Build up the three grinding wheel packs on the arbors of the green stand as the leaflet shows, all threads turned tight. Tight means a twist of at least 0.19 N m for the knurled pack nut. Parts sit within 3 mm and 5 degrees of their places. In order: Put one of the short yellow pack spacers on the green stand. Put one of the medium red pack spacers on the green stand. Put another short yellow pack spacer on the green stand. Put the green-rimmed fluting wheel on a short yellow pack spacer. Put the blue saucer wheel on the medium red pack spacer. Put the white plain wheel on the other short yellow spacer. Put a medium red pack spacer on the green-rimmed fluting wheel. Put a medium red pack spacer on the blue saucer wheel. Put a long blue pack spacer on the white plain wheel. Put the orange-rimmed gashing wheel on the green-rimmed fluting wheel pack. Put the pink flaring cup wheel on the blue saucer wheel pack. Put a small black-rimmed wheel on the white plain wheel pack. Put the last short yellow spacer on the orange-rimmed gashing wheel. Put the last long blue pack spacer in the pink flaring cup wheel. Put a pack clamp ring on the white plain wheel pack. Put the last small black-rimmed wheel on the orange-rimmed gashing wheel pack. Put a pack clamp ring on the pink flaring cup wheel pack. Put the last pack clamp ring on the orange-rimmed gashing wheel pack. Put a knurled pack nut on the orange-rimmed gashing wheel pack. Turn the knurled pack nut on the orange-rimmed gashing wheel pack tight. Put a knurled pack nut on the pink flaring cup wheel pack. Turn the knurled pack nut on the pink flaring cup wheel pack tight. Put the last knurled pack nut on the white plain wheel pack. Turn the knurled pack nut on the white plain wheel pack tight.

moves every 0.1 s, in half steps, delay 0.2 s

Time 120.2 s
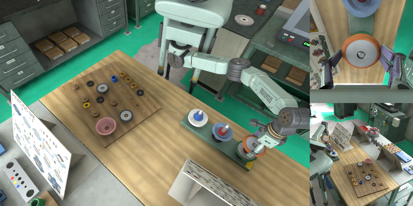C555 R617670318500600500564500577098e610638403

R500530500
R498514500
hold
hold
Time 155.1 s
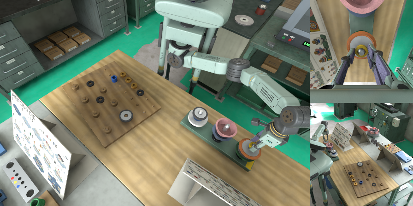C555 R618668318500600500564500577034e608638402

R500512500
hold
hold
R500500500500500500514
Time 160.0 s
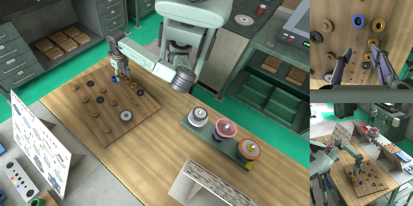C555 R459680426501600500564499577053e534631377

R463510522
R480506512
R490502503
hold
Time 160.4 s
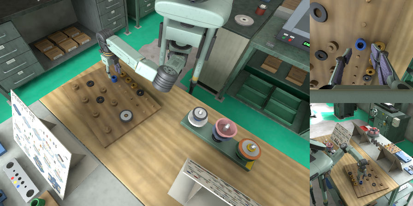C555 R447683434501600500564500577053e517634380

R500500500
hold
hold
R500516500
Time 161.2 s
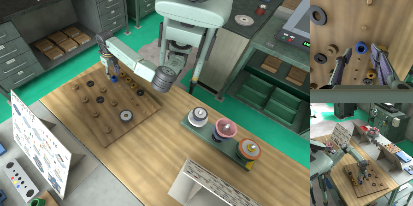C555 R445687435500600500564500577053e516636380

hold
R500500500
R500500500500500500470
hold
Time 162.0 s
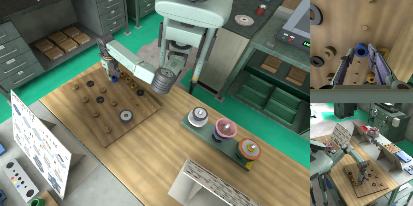C555 R445691435500600500564500577035e516637379

hold
hold
hold
hold
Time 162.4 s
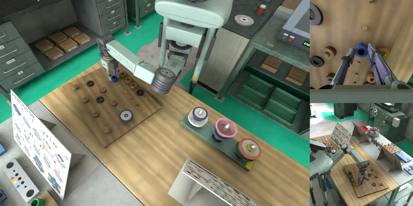C555 R445691435500600500564500577035e516637379

R500478500
R500454500
R504434498
R511424493
R533428478
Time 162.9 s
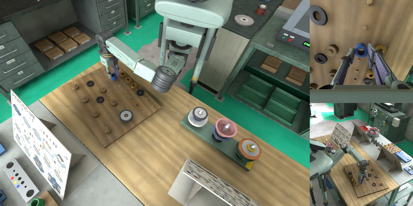C555 R445684435500600500564500577035e517635380

R557442462
R576462451
R587476446
R591482442
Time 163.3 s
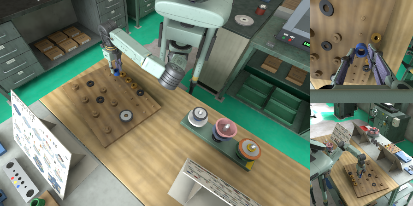C555 R454670429499600500564501577035e525630380

R592480440
R589480442e603514496
R589482444e608502509
R589482444e614494522
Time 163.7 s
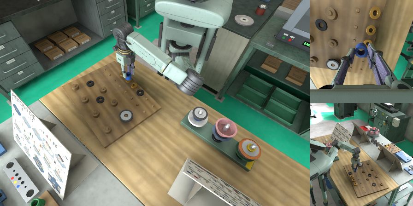C555 R473665417499600500564501577035e546634376

R589482442e611496529
R589482442e608498537
R589482442e603494547
R587482444e600488556
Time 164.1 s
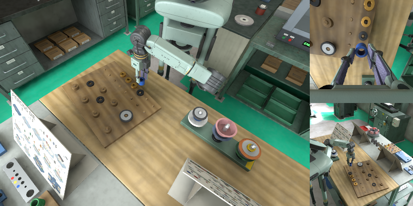C555 R493661404499600500564500577035e570634379

R589480442e595486564
R589480444e583490564
R589480442e574488569
R589482442e566484572
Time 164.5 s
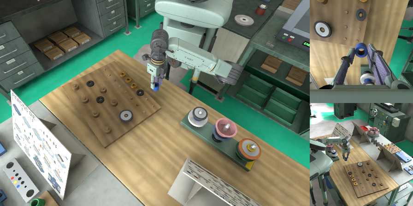C555 R512657392499600500564500577035e592632391

R589482444e555490563
R589484442e545492558
R590486440e538494553
R588490442e529496544
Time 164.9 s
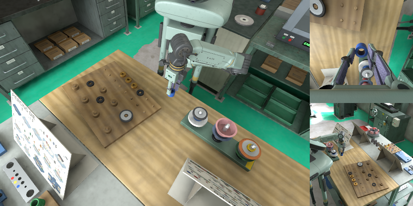C555 R531653380499600500564500577035e607631405

R588492442e524500535
R590494440e519502528
R590496440e516508520
R590500440e512508514
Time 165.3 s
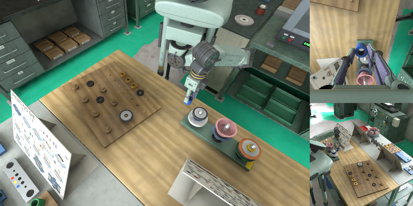C555 R550651367499600501564500577035e614630415

R590502440e509504511
R588502440e503496508
R588502440e500494504
R588502440e496496498
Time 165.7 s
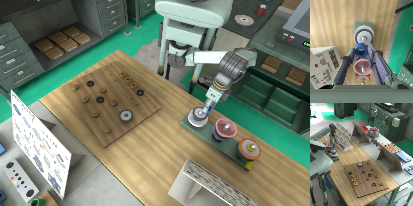C555 R572650353499600501564500577035e617631419

R581502443e493498491
R562502457e491498489
R540502471e493498491
R518500484
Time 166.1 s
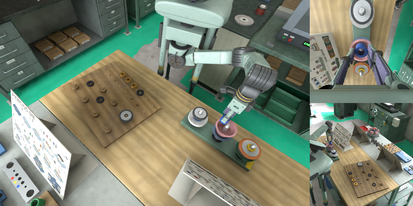C555 R588651342499600501564500577035e616631418

hold
hold
hold
R500512500
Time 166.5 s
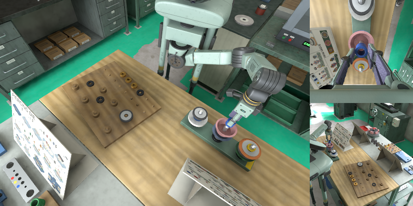C555 R592651340500600500564500577035e615631417

R500524500
R500526500e509506509
R498526500e507498513
R498536500e507498513
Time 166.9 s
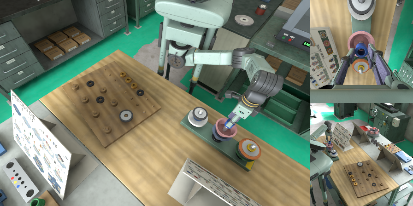C555 R592655340500600500564500577035e617632417

R500546500e510508513
R500540500
R500528500
R500514500
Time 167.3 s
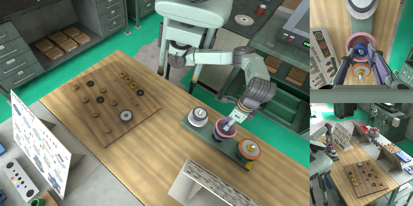C555 R591662340500600500564500577035e618632420

hold
hold
R500500500500500500510
R500500500500500500506
hold
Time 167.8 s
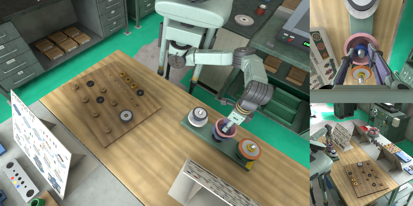C555 R591665340500600500564500577034e619634420

hold
R500496502
R498480502
R491462505
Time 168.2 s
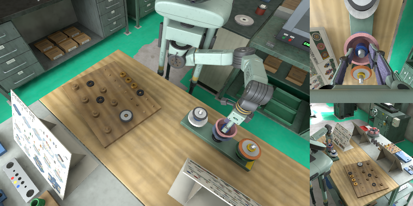C555 R591665340500600500564500577041e619634420

R467456520e492486497
R441464539500500500521e500500498
R421478551e502502502
R412492558
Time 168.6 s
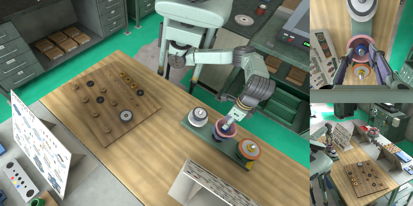C555 R588659342500600500564500577041e618632420

R411500558
R408500560e497498496
R411502558
R412504558e492500483
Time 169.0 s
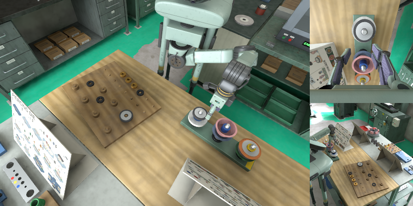C555 R568656355501600499564500577062e618631421

R411508558e488498478
R408514560e485502472
R412518558e481498472
R414524558
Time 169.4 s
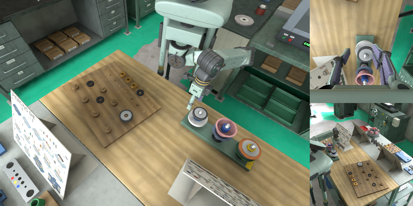C555 R551656366501600499564500577062e616630418

R414530558e474494467
R414534558e468494462
R415538556
R419540557
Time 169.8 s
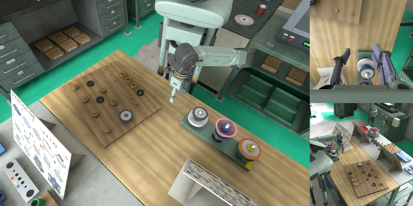C555 R533661379501600499564500577062e612629412

R419542557e450504444
R419542557e441524424
R417542555e430520425
R419542555e421514432
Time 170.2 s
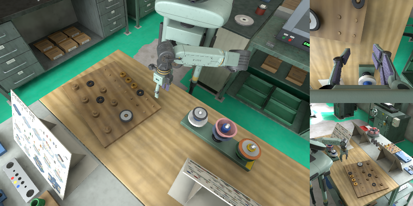C555 R515670392501600499564500577062e602626403

R419542557e411518433
R425538552e409530435
R441530539e423524453
R460520527
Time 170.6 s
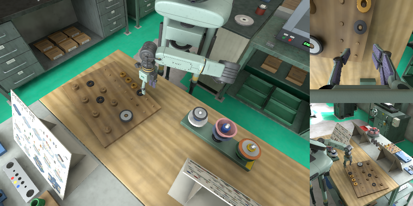C555 R497679404501600500564500577062e585630388

R478510515
R489504509
R496502502
hold
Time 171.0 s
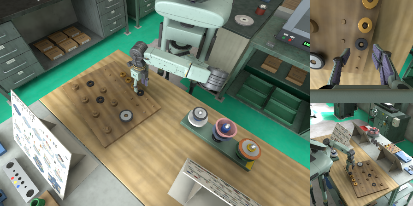C555 R488684410500600500564500577062e573632381

hold
R500514500
R500530500
R500542500
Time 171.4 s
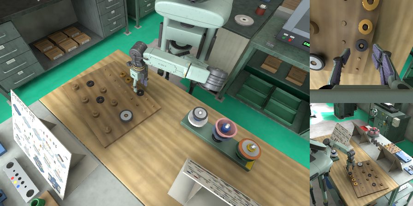C555 R487685411500600500564500577062e572632381

R500546500
R500540500
R500528502
R500516502
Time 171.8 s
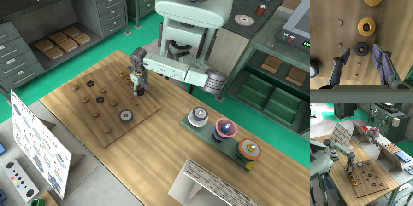C555 R487693411500600500564500577062e572635380

hold
hold
R500498500500500500470
hold
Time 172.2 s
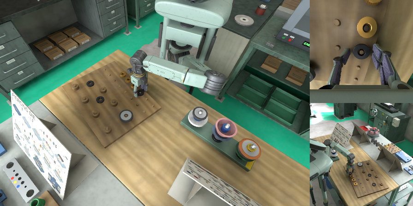C555 R487696411500600500564500577062e572636379

hold
hold
hold
hold
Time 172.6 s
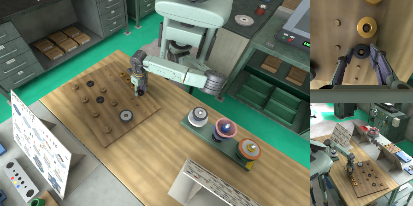C555 R487696411500600500564500577045e572636379

hold
hold
R500480498
R500456498
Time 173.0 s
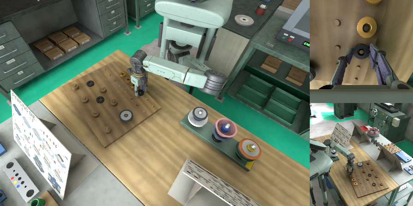C555 R487696411500600500564500577045e572636379

R502432498
R509422495
R531428478
R555442462
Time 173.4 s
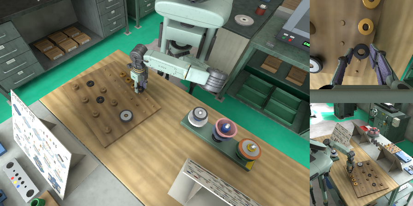C555 R488685410499600500564500577045e573633380

R572458450
R581470443
R586476440e583518544
R586478440e583498560
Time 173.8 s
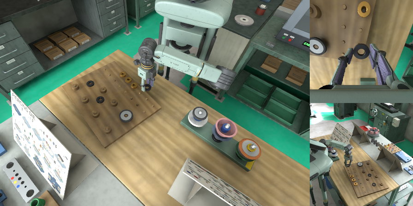C555 R502673400499600500564500577045e589637386

R588476440e578484572
R588476440e568490569
R588478440e558486569
R586480442e547492560
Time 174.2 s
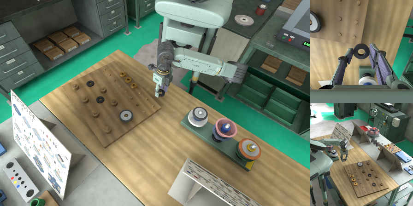C555 R519668389499600500564500577045e602636396

R587482444e541484563
R589484446e536490557
R593486445e531486560
R591492448e525496547
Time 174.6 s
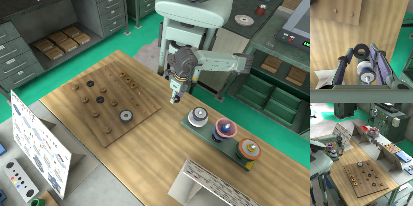C555 R537664376500600501564500577045e613635410

R590494452e522506535
R584498458e516492538
R567500466e510486533
R545500477
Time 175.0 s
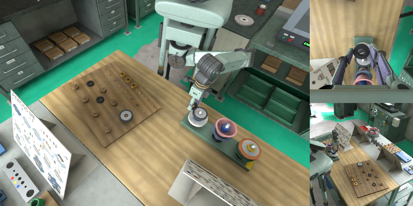C555 R557662365499600501564500577045e619634420

R522500488
hold
R500500500
hold
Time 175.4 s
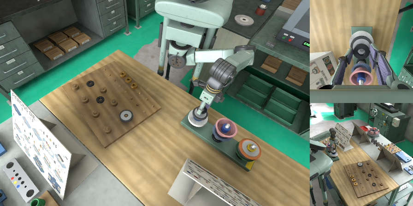C555 R565662361500600500564500577045e621633425

R500502500
R500510500
R500518500
R500520500
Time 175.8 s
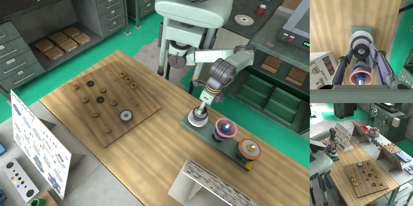C555 R565663361500600500564500577045e621633425

R500520500
R500518500
R500516500
R500510500
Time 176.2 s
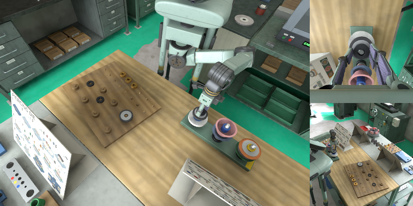C555 R565667361500600500564500577045e622635425

hold
hold
hold
R500500500500500500513
hold
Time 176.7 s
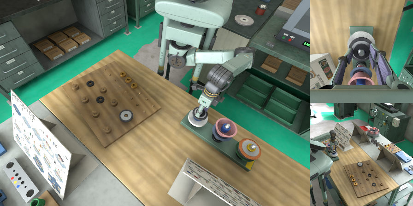C555 R565669361500600500564500577045e623636425

hold
hold
hold
hold
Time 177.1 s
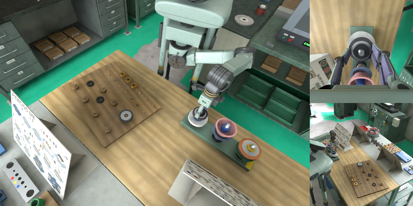C555 R565669361500600500564500577058e623636425

R496488502
R492468503
R472462513500500500533
R438472527
R411488536e476482469
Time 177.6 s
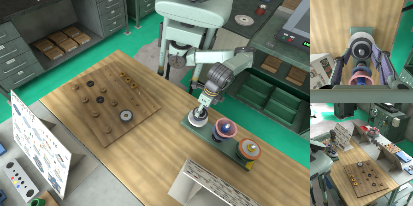C555 R565666362500600500564500577058e622635425

R399502534e471494452
R398514526e464494445
R395520518
R396524508
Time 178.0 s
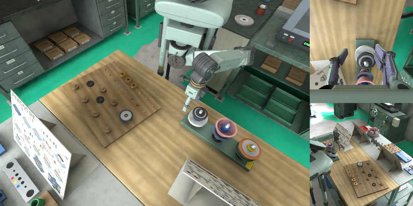C555 R548662368500600500564500577078e617631418

R397528502
R396532496e436500428
R396534492e431518419
R395534489
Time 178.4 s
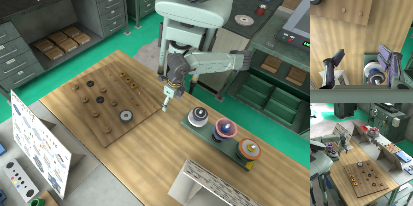C555 R525668371501600500564499577091e606627406

R396534490e420518432
R396534490e416530431
R395536489e409526439
R396536490
